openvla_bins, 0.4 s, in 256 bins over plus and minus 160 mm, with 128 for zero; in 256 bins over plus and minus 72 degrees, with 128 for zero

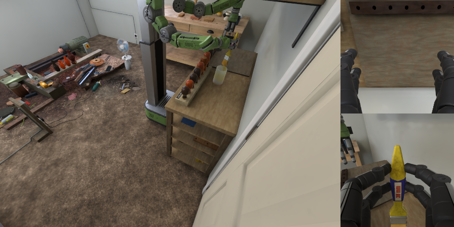R 426 -487 959, 82 -30 48, 55 63 -55, 17, tips 19 -15 146, 18 18 146, -18 18 146, -18 -16 146. L 525 -719 1265, -2 66 75, 50 -64 58, 126, tips 19 74 147, 18 -74 147, -18 -74 147, -18 74 147. Base. Camera 1514, 1 -66 -75

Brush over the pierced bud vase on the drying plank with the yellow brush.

128 130 129 128 128 128 5 128 128 128 128 128 128 128 128 128 128 128 128 128 128 128 128 128 128 255 128 128 128 128 128 128 128 128 128 128 128 128 128 128 128
